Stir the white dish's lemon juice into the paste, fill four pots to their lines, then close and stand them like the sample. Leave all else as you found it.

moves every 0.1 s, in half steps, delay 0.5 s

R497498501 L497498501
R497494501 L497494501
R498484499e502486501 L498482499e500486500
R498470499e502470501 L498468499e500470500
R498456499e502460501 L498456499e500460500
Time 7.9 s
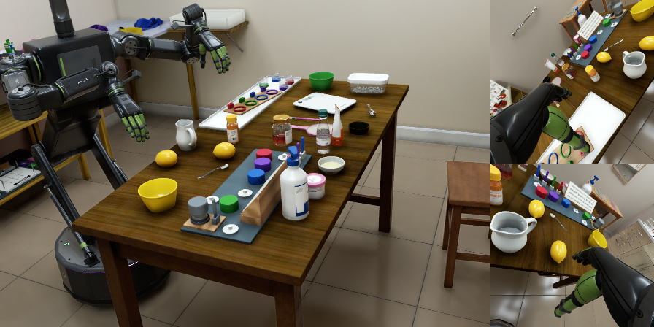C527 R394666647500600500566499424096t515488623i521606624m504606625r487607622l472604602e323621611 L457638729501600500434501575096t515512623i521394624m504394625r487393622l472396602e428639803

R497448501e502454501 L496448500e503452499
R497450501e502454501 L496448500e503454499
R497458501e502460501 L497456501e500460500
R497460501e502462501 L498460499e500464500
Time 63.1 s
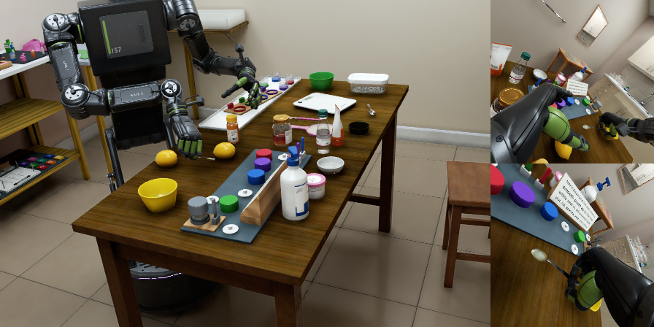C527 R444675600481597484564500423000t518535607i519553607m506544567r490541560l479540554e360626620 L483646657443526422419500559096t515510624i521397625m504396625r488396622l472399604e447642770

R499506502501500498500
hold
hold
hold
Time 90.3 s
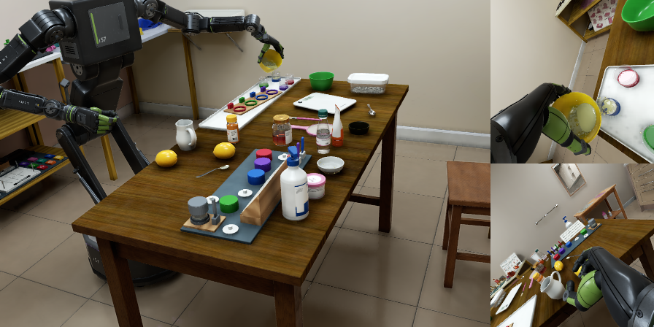C527 R380653652588526540541500409009t518530606i518565608m506543574r490540566l479539560e257625676 L519668854488596524410500456096t516514622i522389622m504393625r488399621l472396602e428619850

L507494483518500508500
L506496482517500510500
L506496485517500507500
L503496490511500504500
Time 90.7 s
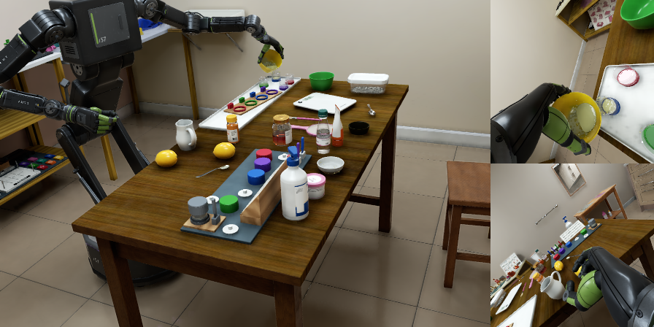C527 R380653652588526540541500409009t518530606i518565608m506543574r490540566l479539560e257625676 L519668853487596526410500456096t516514622i522389622m504393625r488399621l472396602e428618849

L500496496507500504500
hold
hold
hold
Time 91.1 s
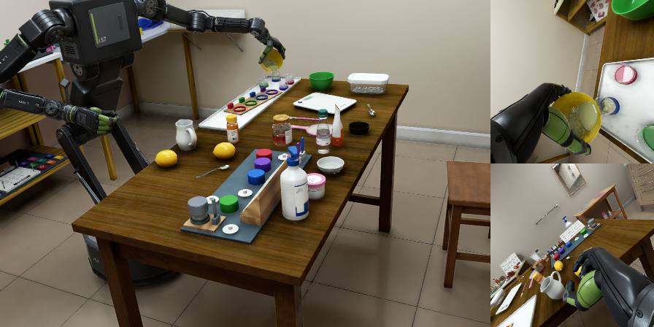C527 R380653652588526540541500409009t518530606i518565608m506543574r490540566l479539560e257625676 L520668850480590540410500456096t516514622i522389622m504393625r488399621l472396602e434616846

hold
hold
hold
L497498501493500496500e493492512
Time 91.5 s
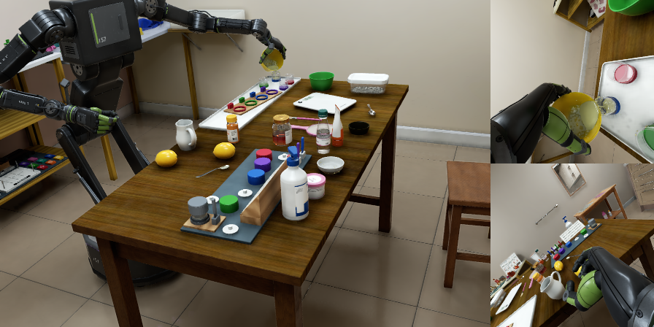C527 R380653652588526540541500409009t518530606i518565608m506543574r490540566l479539560e257625676 L521667850478587544410500456096t516514622i522389622m504393625r488399621l472396602e437616844

L495498504486500492500
L493496508481500489500
L494496510478500490500
L492496514482500492500
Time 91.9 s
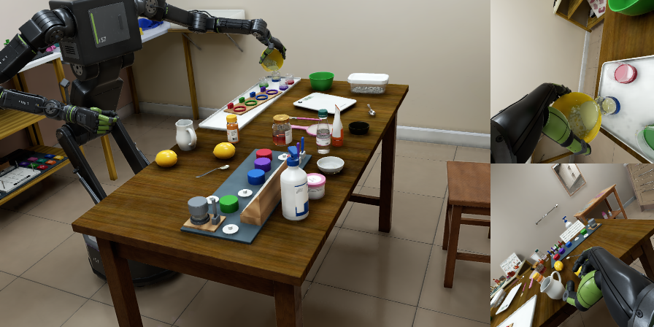C527 R380653652588526540541500409009t518530606i518565608m506543574r490540566l479539560e257625676 L521667850478587544410500456096t516514622i522389622m504393625r488399621l472396602e437616844

L492496514488500493500
L494496510493500496500
L495496504497500498500
hold
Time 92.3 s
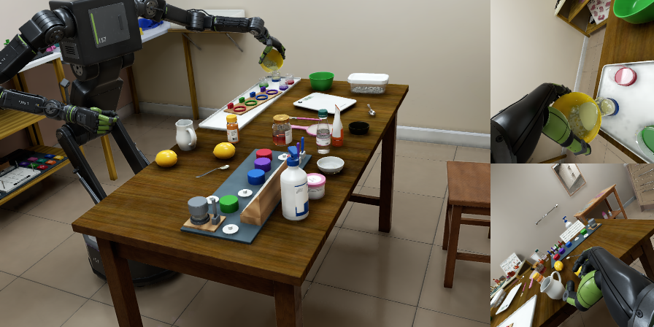C527 R380653652588526540541500409009t518530606i518565608m506543574r490540566l479539560e257625676 L520668851483593534410500456096t516514622i522389622m504393625r488399621l472396602e434615847

L499498497
hold
hold
hold
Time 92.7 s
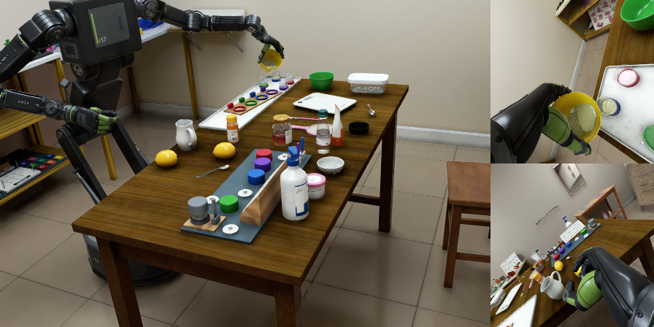C527 R380653652588526540541500409009t518530606i518565608m506543574r490540566l479539560e257625676 L519668854487596525410500456096t516514622i522389622m504393625r488399621l472396602e429617850

hold
hold
hold
hold
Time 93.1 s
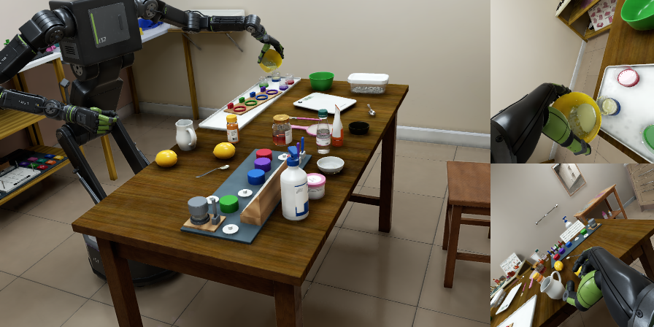C527 R380653652588526540541500409009t518530606i518565608m506543574r490540566l479539560e257625676 L519668854488596525410500456096t516514622i522389622m504393625r488399621l472396602e428617850

hold
hold
hold
hold
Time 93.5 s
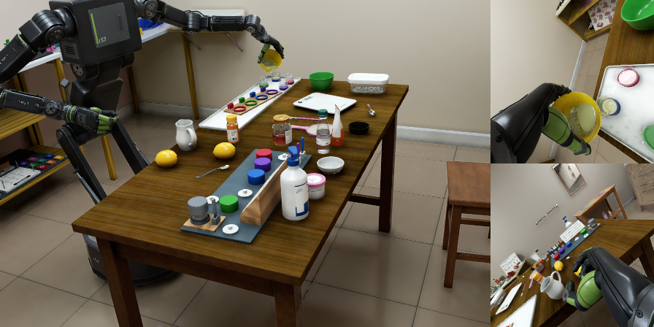C527 R380653652588526540541500409009t518530606i518565608m506543574r490540566l479539560e257625676 L519668854488596525410500456096t516514622i522389622m504393625r488399621l472396602e428617850

hold
L498490499498500499500
L500482500
L504476500498502499500
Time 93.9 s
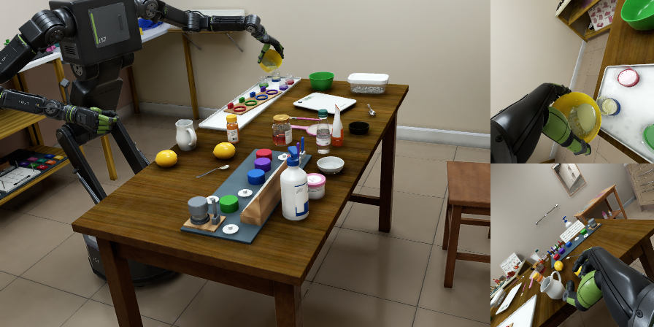C527 R380653652588526540541500409009t518530606i518565608m506543574r490540566l479539560e257625676 L519668854488596525410500456096t516514622i522389622m504393625r488399621l472396602e428617850

L512472503498506499500
L530472508498514499500
L549478507498522499500
L565488496500530500500
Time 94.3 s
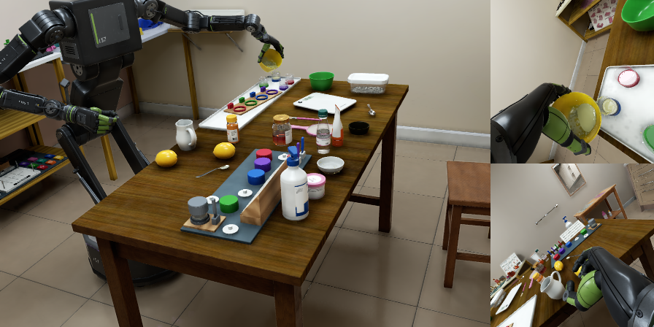C527 R380653652588526540541500409009t518530606i518565608m506543574r490540566l479539560e257625676 L519667854488596524410500456096t516514622i522389622m504393625r488399621l472396602e428617850

L572494479504538500500
L562496457505540499500
L544500436505540499500
L524508431503534499500e514502483
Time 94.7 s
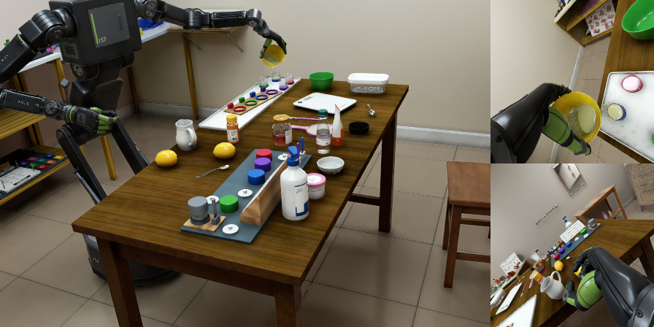C527 R380653652588526540541500409009t518530606i518565608m506543574r490540566l479539560e257625676 L524662855490597524407500463096t516514622i522389622m504393625r488399621l472396602e430615851

L508514442503526499500e506508490
L500516463500516500500
L498518480500508500500
L498510492
